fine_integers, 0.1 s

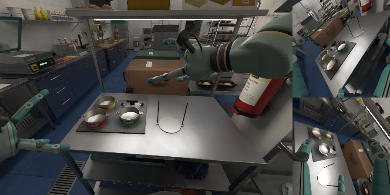R 454 -157 451, 82 44 -36, 55 -79 27, 142, tips 0 -82 147, 71 41 147, -71 41 147. L 414 221 295, 62 -70 -35, -76 -65 -2, 142, tips 0 109 127, 96 -55 128, -96 -55 128. Base. Camera 104 -14 571, 82 -16 -54, -19 -98 0
45387,-15658,45119,-23090,-9604,-17082,14210,0,-8183,14668,7068,4079,14675,-7068,4078,14675,41441,22114,29538,20479,-9592,14379,14210,0,10931,12701,9581,-5538,12848,-9583,-5539,12846,0,0,0

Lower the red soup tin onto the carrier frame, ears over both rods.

45843,-15778,44943,-23085,-9582,-17046,14210,0,-8180,14669,7068,4079,14675,-7068,4079,14675,41839,21923,29432,20509,-9596,14338,14210,0,10989,12638,9603,-5561,12820,-9604,-5561,12820,2705,-450,-853
